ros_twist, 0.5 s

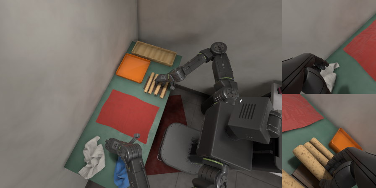R 431 -277 850, 0 0 -100, 100 0 0, 18, tips 13 24 104, 18 55 105, 4 55 105, -11 52 102, -24 51 92. L 522 216 982, 1 1 -100, -100 0 -1, 81, tips 13 10 103, 18 -89 104, 3 -90 105, -11 -90 102, -24 -88 86. Base. Camera 383 213 1783, 15 -36 -92, -93 -36 -1

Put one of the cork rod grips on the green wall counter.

right_twist: {linear: {x: 0.029, y: 0.108, z: 0.034}, angular: {x: 0.00, y: -0.01, z: 0.02}}
right_gripper: {position: 0.004}
right_thumb: {thumb_x: -0.001, thumb_y: -0.002, thumb_z: 0.001}
right_index: {index_x: 0.000, index_y: 0.000, index_z: 0.000}
right_middle: {middle_x: 0.000, middle_y: 0.000, middle_z: 0.000}
right_ring: {ring_x: 0.000, ring_y: 0.000, ring_z: 0.000}
right_little: {little_x: 0.000, little_y: 0.000, little_z: 0.000}
left_twist: {linear: {x: 0.000, y: 0.000, z: 0.000}, angular: {x: 0.00, y: 0.00, z: 0.00}}
left_gripper: {position: 0.081}
left_thumb: {thumb_x: 0.000, thumb_y: 0.000, thumb_z: 0.000}
left_index: {index_x: 0.000, index_y: 0.000, index_z: 0.000}
left_middle: {middle_x: 0.000, middle_y: 0.000, middle_z: 0.000}
left_ring: {ring_x: 0.000, ring_y: 0.000, ring_z: 0.000}
left_little: {little_x: 0.000, little_y: 0.000, little_z: 0.000}
cmd_vel: {linear: {x: 0.000, y: 0.000}, angular: {z: 0.000}}
